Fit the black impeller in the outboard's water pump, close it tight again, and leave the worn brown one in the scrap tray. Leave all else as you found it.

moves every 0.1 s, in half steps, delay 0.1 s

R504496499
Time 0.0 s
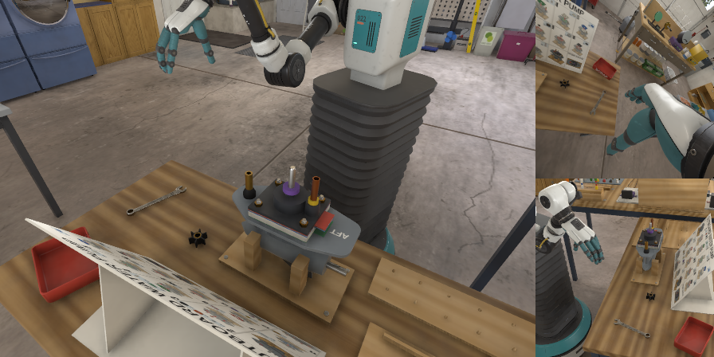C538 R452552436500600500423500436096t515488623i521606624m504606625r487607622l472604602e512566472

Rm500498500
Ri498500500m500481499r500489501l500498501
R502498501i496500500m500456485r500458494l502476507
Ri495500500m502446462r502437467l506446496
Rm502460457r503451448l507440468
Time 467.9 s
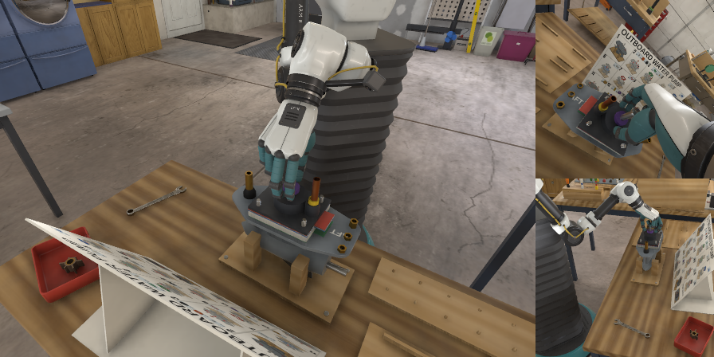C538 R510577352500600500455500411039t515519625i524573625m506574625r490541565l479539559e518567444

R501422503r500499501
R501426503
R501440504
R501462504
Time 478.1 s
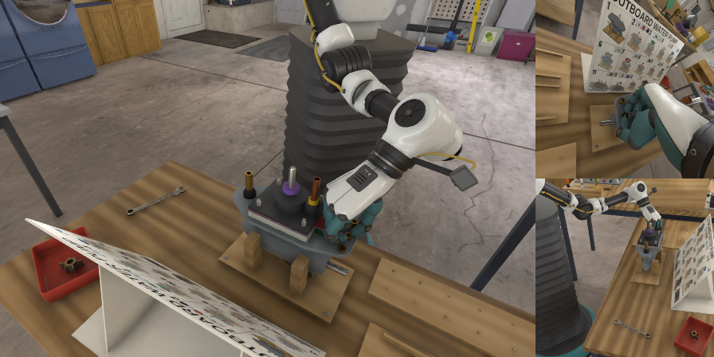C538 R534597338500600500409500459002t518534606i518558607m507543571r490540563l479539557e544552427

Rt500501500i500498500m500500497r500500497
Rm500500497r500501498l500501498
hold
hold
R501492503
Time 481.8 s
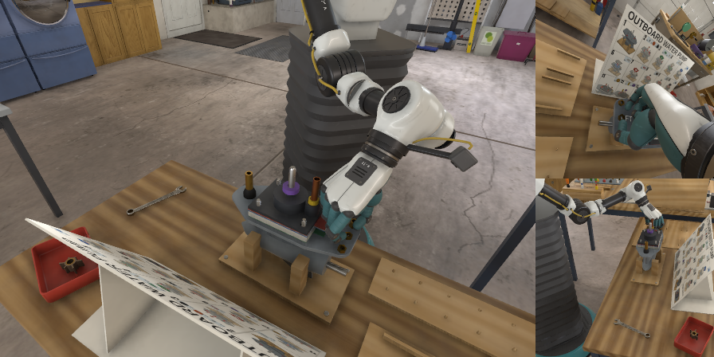C538 R534594337500600500427500432011t518528606i517566608m507543574r490540566l478539560e541558434

R501500503498436499500
R501500503500436500500
R501500503500436500500
R501500503500438500500
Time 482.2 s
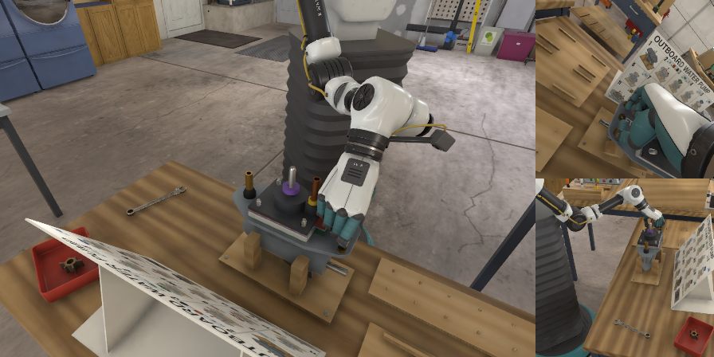C538 R534595338500600500460500408011t518529606i517566608m507543574r490540566l478539560e536563439

R501500503500442500500
R501502503500450500500
R501508503500466500500t499500501
R501512503
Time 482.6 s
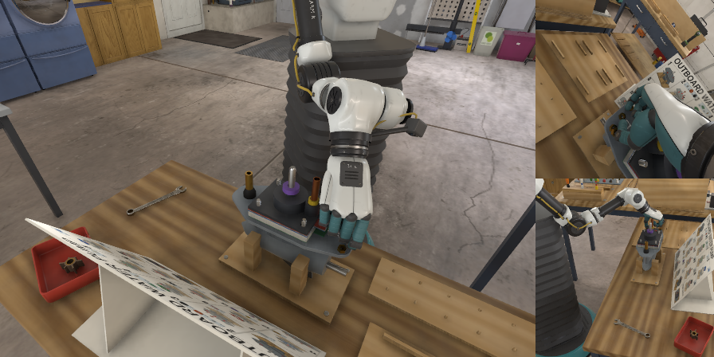C538 R534595337500600500495500400011t517529606i517566608m507543574r490540566l478539560e530564439

R502508501t500500501
Rt501505500i501495500
R501498503
Ri500495500
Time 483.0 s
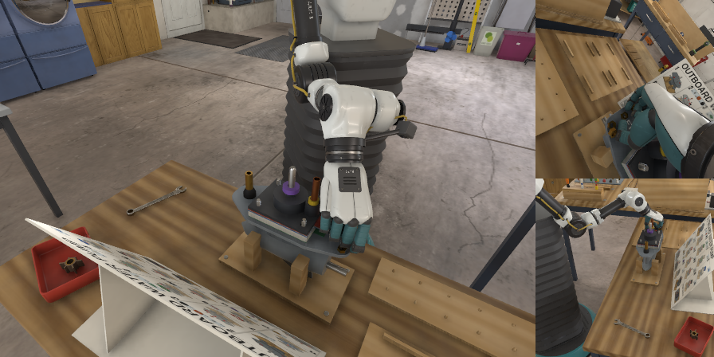C538 R534597337500600500499500400007t518531607i518563608m507543574r490540566l478539560e529564440

Rt500502500i501495500
Ri501495500
Rt500498500i500499500
Rt500500498i500499498m500500499r500500499l501500499
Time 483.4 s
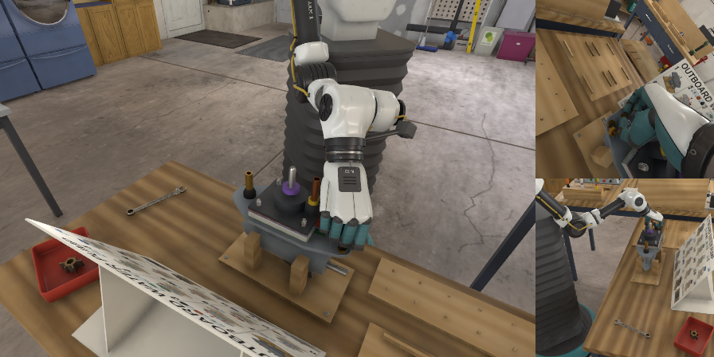C538 R534597337500600500499500400003t518533607i519558608m507543574r490540566l478539560e529564440

Rt500502498i500498498m500500497r500500497l501500497
hold
Rt500503499i500497499m500500497r500500497l501500497
Rt500503499m500500497r500500497l501500497
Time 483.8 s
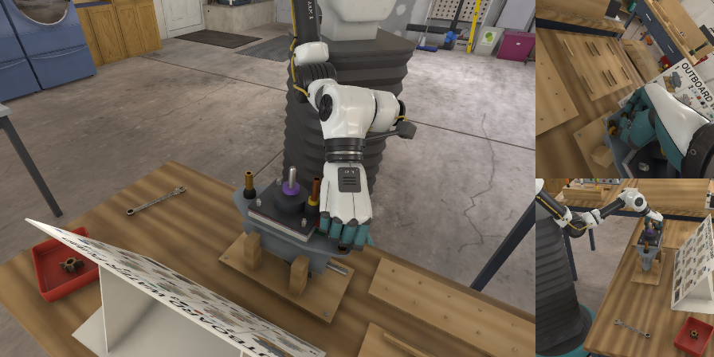C538 R534597337500600500499500400002t518534606i518558607m507543571r490540563l479539557e529564440

Rm500500497
Ri500496499m500500497r500500497l500500498
hold
R501494503i501496499m500500497r500501498l500501499
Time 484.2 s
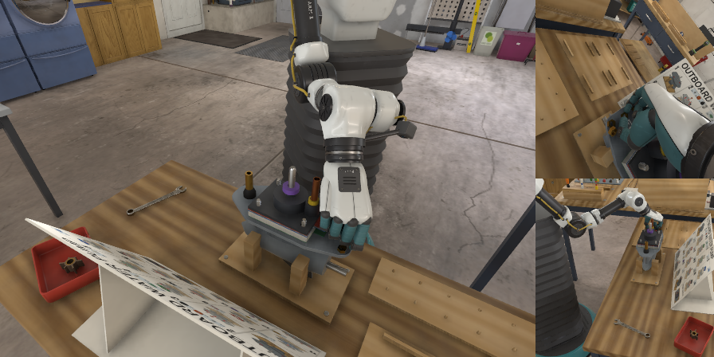C538 R534597337500600500499500400002t518534606i518558607m507543568r490540560l479539554e529564440

R501488503
R502482501
R502476501m500501499r500501499l500501499
R501480503
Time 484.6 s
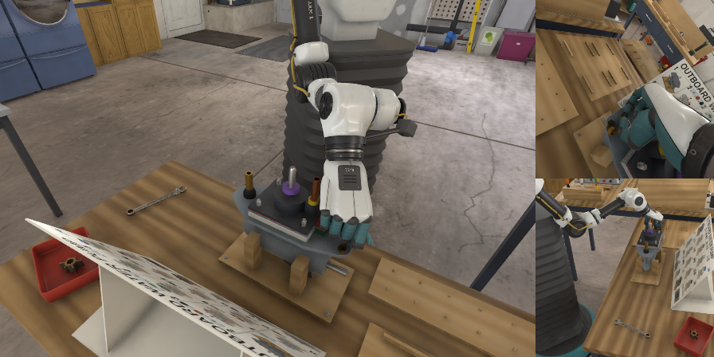C538 R534596337500600500499500400002t518534606i519558608m507543565r490541559l479540553e529564439

hold
R501494503500498500500
hold
hold
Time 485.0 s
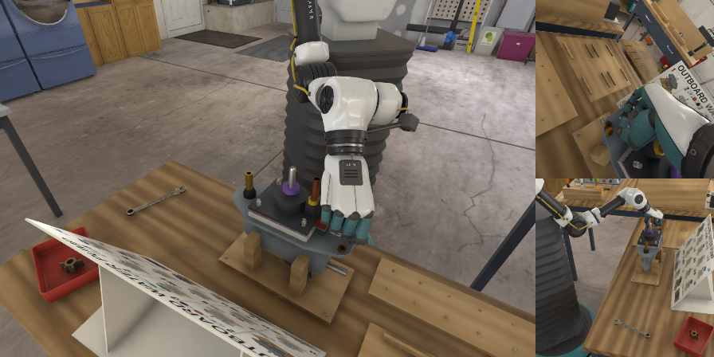C538 R534594338500600500500500400002t518534606i519558608m507544564r490541558l478541552e529564439

R496470505498504499500
R490440509498510499500
R476410519498516499500
R464400532500522500500
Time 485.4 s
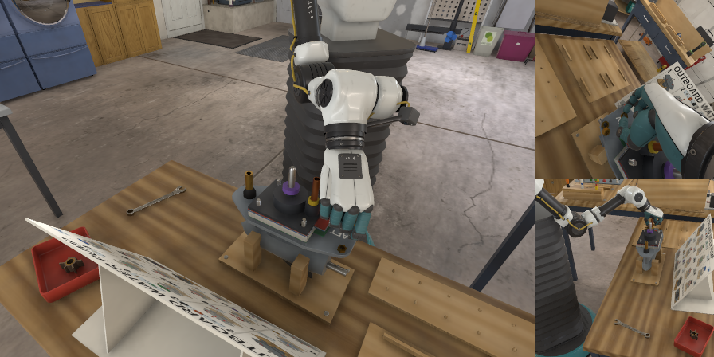C538 R533587338501600499496499400002t518534606i519558608m507544564r490541558l478541552e529564438

R450404548499528502500
R441420562500532500500
R430444575500536500500
R423466581499536502500
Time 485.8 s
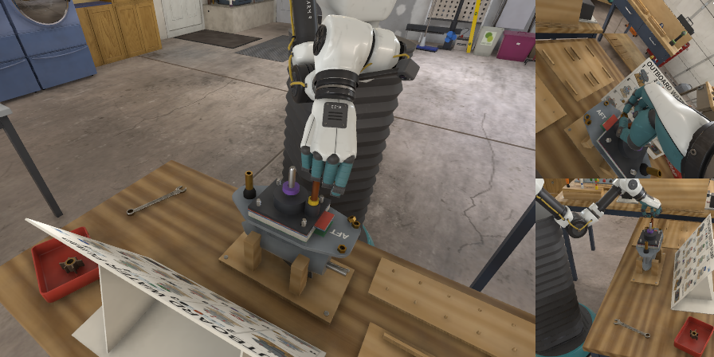C538 R525572346500600498481498402002t518534606i519558608m507544564r490541558l478541552e527564439

R429492577499534502500
R439516568501530503500
R449544554504524501500
R459564545504520501500
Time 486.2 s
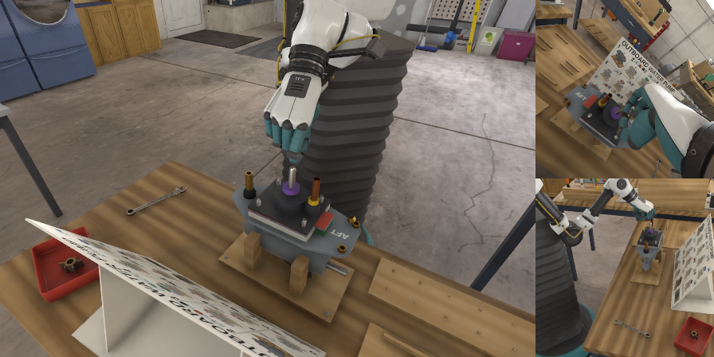C538 R510571361499600498458498409002t518534606i519558608m507544564r490541558l478541552e516570450

R472568533503514499500
R484558522503510499500
R494532511
hold
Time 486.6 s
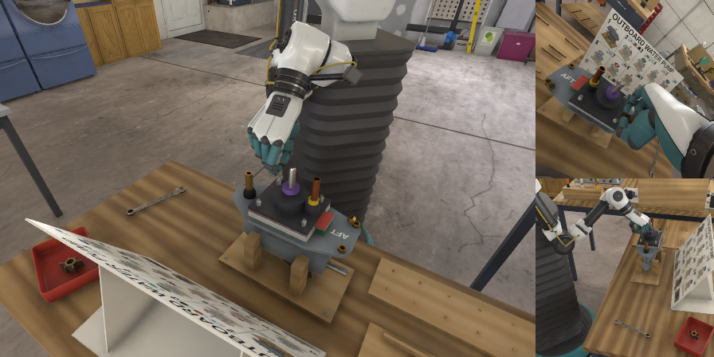C538 R504583366500600500450500413002t518534606i519558608m507544564r490541558l478541552e511573458

Rt501502499i500496497r499501499
R502498501
hold
hold
